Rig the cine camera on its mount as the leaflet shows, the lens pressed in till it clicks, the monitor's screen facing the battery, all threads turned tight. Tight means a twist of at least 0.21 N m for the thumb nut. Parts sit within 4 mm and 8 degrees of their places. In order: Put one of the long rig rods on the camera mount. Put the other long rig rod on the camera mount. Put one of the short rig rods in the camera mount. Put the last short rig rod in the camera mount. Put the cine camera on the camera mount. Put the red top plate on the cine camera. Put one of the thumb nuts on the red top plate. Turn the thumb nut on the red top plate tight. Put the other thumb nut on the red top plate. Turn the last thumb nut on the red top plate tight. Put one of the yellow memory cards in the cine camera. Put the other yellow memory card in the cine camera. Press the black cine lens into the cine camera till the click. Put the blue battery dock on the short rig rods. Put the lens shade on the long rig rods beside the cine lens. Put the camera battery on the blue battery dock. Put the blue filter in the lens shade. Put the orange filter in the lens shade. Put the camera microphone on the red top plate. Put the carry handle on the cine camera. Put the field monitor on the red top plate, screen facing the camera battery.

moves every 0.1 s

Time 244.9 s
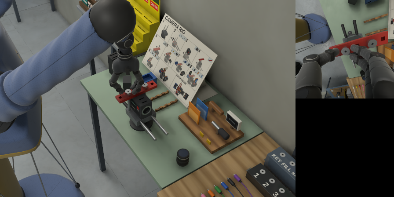C545 R473784551499600500598501520031t500472676i515526678m485526678e472635461

hold
R498499501
hold
hold
R499501500t500504500i500495500m500496500
R498503500
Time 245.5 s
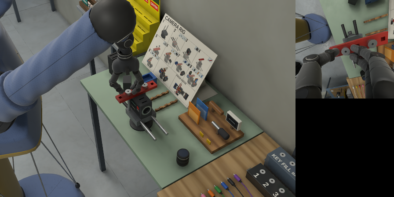C545 R473784551499600500598501520030t500473676i515525678m485525678e473636460

R498502501500501500500t500504500i500495500
R499500501500502500500t500504500i500495500m500496500
R499499501500504500500t500504500i500495500
R499499501500508500500t500504500i500495500m500496500e501501499
R498499502500523500500t500504501i500501500m500501501
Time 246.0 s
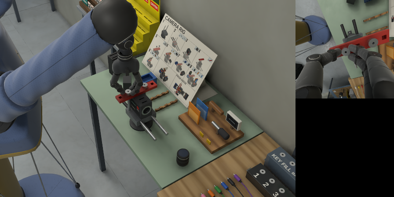C545 R473785551499600500599501514018t500479676i515519678m485521678e473636461

R498499502500538500500t500502500i500497499m500498500
R499499502500547500500t500509496i500492497m500492497e507509496
R500499501500550499500t500515493i500485495m500486495
R499499502500550499500t500517492i500485494m500485494
R499499502500551500500t500518492i500485494m500486495e508510496
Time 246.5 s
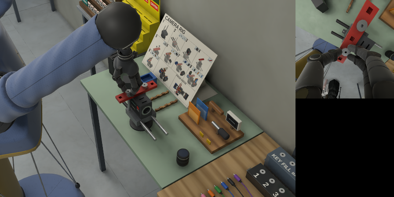C545 R473785552500600500579501439014t500482676i515517678m485519677e476640459

R500499501500552500500
R499498501500552500500
R499498501500552500500e507511495
R500499501500551500500
R499499501500551500500e506509497
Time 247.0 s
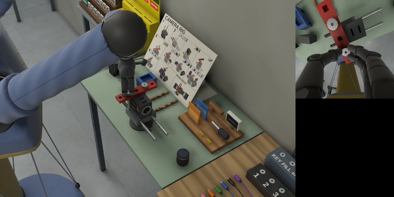C545 R474785552499600500498500400013t500482676i515517678m485518677e480645457

R499499501500551500500
R499499500499551500500
R499499500499552500500e506510496
R499499500500552500500
R499498500500551500500e505509494
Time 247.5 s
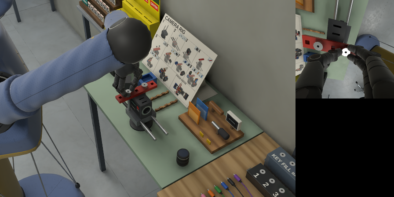C545 R475785552499600500419499441013t500482676i515517678m485518677e483649455

R499498500500550500500
R498499500500550500500e505509496
R498499500500550500500
R498498500500549500500
R498499500500549500500e505509496
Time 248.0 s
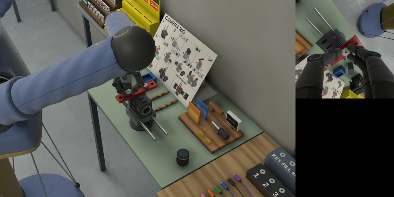C545 R475785551499600500403499526013t500482676i515517678m485518677e485654453

R498499501500549500500
R498498501500550500500
R498499501500550500500e505509496
R497499501500550500500
R497498501500550500500e504508496
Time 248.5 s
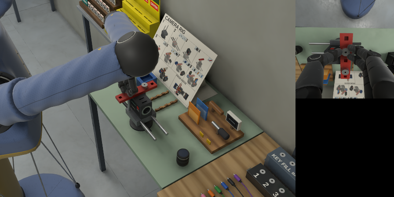C545 R474785551500600500459500591013t500481676i515517678m485518677e487657452

R498499501500550500500
R497499501500549500500e504509496
R497499502500549500500
R498499502500549500500e504508497
R498499502500549500500
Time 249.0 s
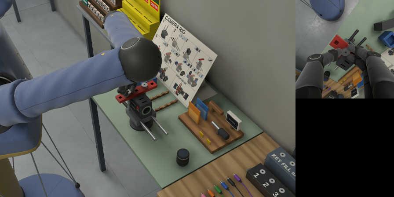C545 R473785551499600500545501589013t500481676i515517678m485518677e489661451

R498499502500537500500
R498499501500519500500
hold
Rt500515494i500488496m500488496
Rt500512495i500491497m500491496
hold
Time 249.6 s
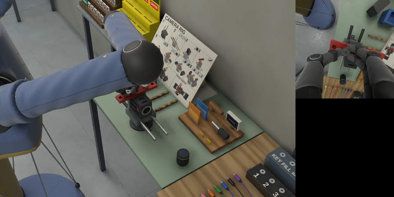C545 R473785551499600500572501569014t500481676i515517678m485519677e490663451

Rt500509497i500493498m500493498
R499498501500501500500t500502499i500498499m500498499
R499498501500502500500t500499500i500501500m500501500e499498498
R499498501500501500500t500498500i500502500m500502500
R499497501500497499500t500497500i500503500m500503500
R499497501500492500500t500496500i500505500m500504500
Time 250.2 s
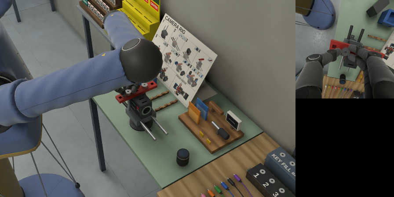C545 R473785551499600500571500570020t500478676i515520678m485522678e490662451

R499496501500485500500t500494500i500508500m500506500
R499497500500471500500i500506500m500504500
R499498500500457500500i500503500e497494498
R500499500500451500500
R500498501500449500500e496493500
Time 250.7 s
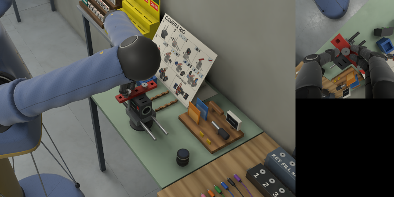C545 R474784551499600500514500599031t500473676i515526678m485526678e488659451

R500499501500450500500
R501499501500449500500e496494501
R501499501500449500500
R500498502500450499500e496493501
R500499502500449499500
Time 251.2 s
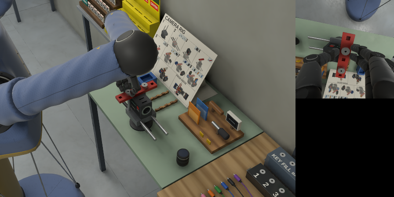C545 R474784551499600500430499572031t500473676i515526678m485526678e486656452

R499499502500449500500e496493502
R499499502500449500500
R499499502500449500500e496493502
R499499502500450500500
R499498502500450500500e495493503
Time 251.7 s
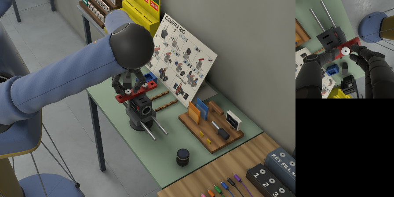C545 R475784552499600500401499489031t500473676i515526678m485526678e484652453

R498499502500450500500
R498499502500449500500e495492503
R498499502500449500500
R498498502500449499500
R497499501500450500500e495493502
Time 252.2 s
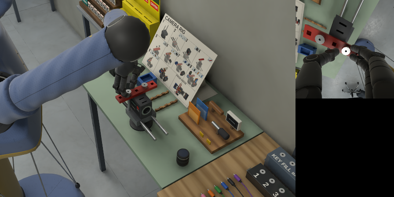C545 R474784552499600500449500414031t500473676i515526678m485526678e481647456

R497499501500450500500
R498499501500450500500e495492502
R498499501500449500500
R497499500500450500500e495493502
R497499500500450500500
